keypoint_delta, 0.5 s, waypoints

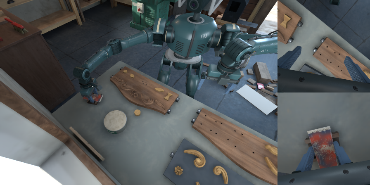R -300 675 487, 0 100 1, -23 1 -97, 49. L 326 496 392, 0 100 0, 97 0 -24, 110. Base. Camera 697, -3 79 61, 100 3 0

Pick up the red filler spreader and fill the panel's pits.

R528439481455498494482498510 B500500500
